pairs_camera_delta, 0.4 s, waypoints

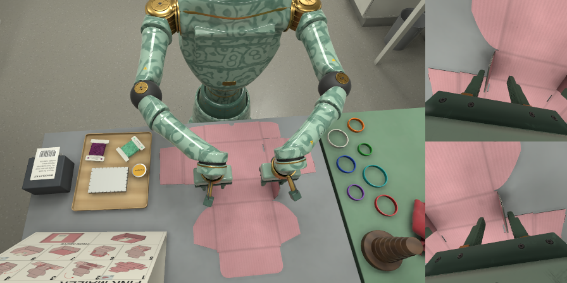R 2 146 875, 1 44 90, -100 9 -3, 50. L 198 134 885, -3 44 90, -100 6 -6, 50. Base. Camera 911, 2 -45 -89

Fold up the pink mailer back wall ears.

R: position x=-5 y=+8 z=-1 rotation rx=+1.7 ry=-0.4 rz=+0.3 grip=-13 | L: position x=+0 y=-4 z=-4 rotation rx=+0.8 ry=-0.1 rz=+0.1 | base forward=+0 left=+0 turn_left=+0.0
